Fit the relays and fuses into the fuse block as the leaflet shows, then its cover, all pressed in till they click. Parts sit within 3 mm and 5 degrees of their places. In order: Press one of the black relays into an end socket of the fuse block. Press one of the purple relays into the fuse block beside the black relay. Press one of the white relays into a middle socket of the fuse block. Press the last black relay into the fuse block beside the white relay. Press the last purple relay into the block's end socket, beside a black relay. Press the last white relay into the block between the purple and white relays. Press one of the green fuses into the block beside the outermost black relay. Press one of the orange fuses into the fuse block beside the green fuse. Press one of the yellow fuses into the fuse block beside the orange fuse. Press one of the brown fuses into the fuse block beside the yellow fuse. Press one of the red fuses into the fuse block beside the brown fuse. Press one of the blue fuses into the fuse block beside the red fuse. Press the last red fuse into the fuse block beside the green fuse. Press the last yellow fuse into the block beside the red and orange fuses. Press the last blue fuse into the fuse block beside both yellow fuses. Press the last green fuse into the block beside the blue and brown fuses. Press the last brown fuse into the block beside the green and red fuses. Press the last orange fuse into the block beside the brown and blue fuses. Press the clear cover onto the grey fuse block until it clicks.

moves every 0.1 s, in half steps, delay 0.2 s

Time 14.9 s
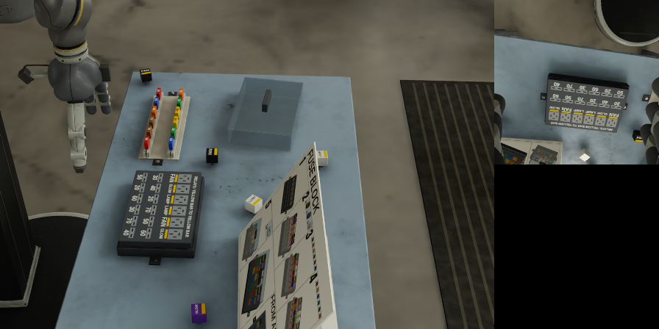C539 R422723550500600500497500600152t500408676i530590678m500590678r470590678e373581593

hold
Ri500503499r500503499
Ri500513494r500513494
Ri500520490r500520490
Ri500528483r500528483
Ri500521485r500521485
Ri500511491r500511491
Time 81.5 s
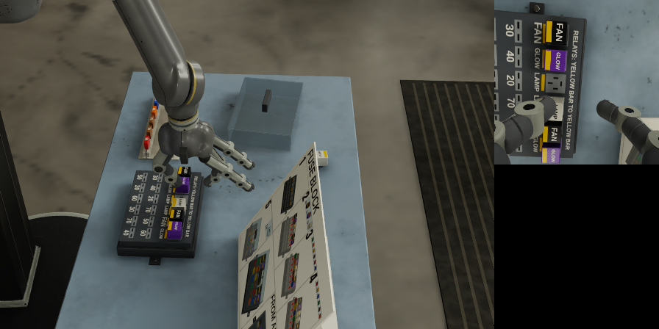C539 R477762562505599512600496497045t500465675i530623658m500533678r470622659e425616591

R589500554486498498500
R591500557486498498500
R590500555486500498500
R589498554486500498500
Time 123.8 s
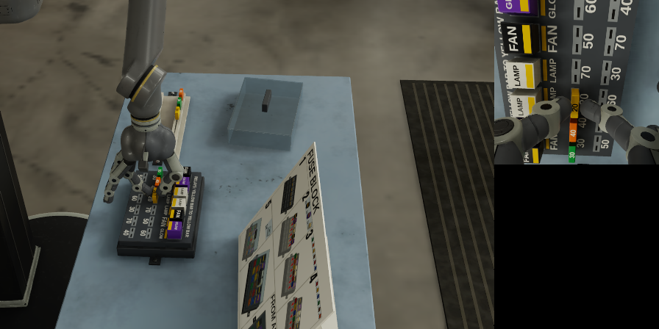C539 R450769564500600500400500506007t500484675i530595676m500514677r470594676e449624631

R488486594i500520488r500520488
R488498603i500515489r500515489
R486500603i500510492m500501500r500510492
R484500602i500506494r500507494
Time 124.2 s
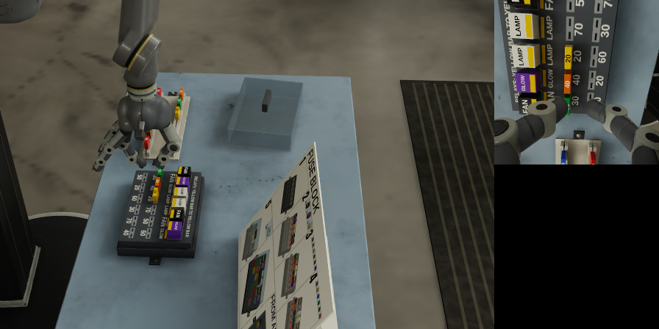C539 R448762581500600500400500506019t500478676i530616664m500520678r470616665e446614644

R484502604i500504497
R486502603
R486500603
R486504599
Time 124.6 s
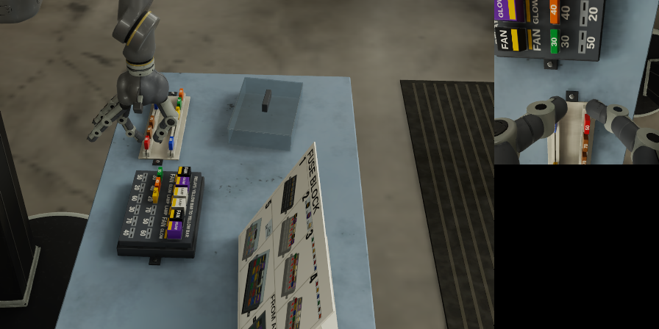C539 R445762604500600500400500506020t500477676i530624657m500521678r470624658e443608658

R488514592
R491532566e504524547
R495550537
R499556516
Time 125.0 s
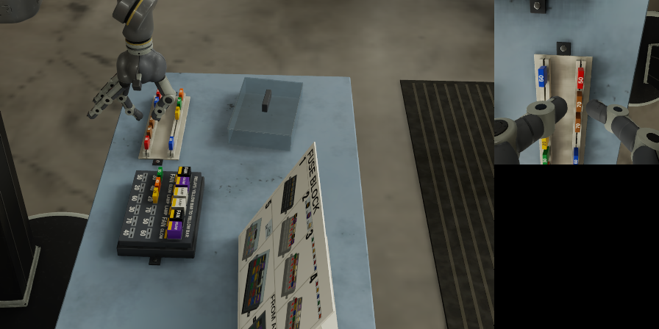C539 R442764626500600500400500506020t500477676i530625657m500521678r470624657e440608671

R500552504
R498544501
R500538500
R500522500
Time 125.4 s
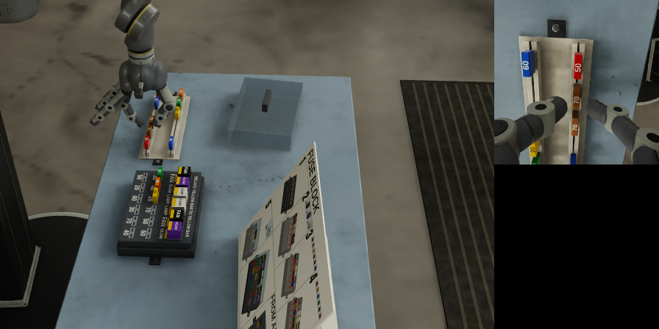C539 R441776629500600500400500506020t500477676i530625657m500521678r470624657e446620674

hold
hold
hold
hold
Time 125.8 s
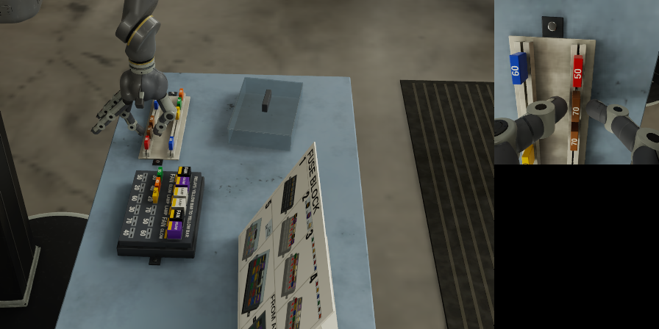C539 R441780629500600500400500506020t500477676i530625657m500521678r470624657e447623674

Rt500504500m500496500
hold
Rt500504500m500496500
Rt500504500m500496500
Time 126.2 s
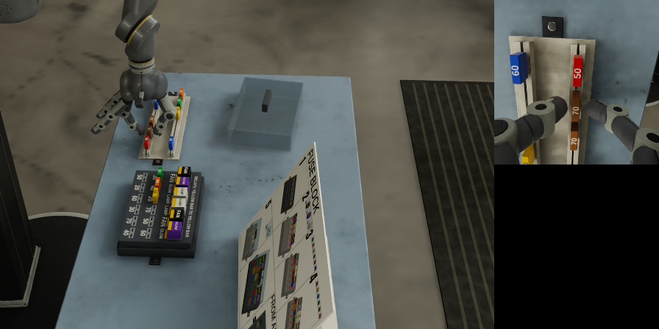C539 R441780629500600500400500506017t500479676i530625657m500519678r470624657e447623674

Rt500504500m500496500
Rt500504500m500496500
Rt500504500m500495500
Rt500503499m500495498
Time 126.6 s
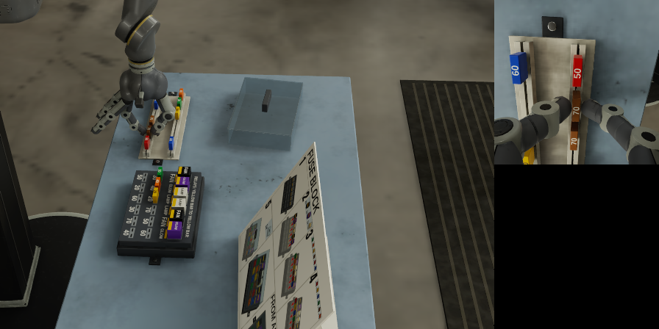C539 R441780629500600500400500506008t500483676i530625657m500514678r470624657e447623674

Rt500511495i500496503m500482491r500495504
Rt500519491i500493506m500470484r500493506
Rt500521489i500493506m500467481r500492506
Rt500521490i500492506r500492506
